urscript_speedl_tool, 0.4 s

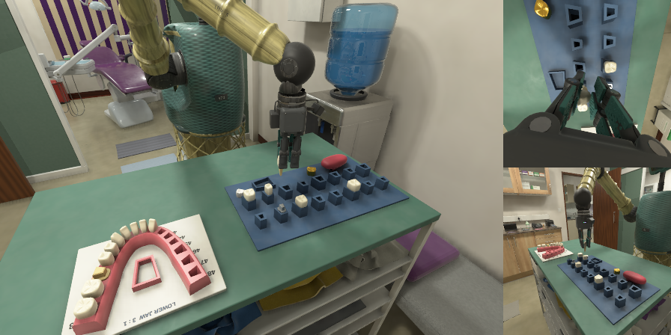R 89 327 554, 1 100 0, 3 0 -100, 20. Base. Camera 478, -1 54 84, 100 2 0

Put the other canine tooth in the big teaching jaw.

speedl(in_tool([-0.211, 0.106, 0.001, 0.01, -0.01, 0.38]), a=5)
rq_move(226)
set_base([0.000, 0.000, 0.000])
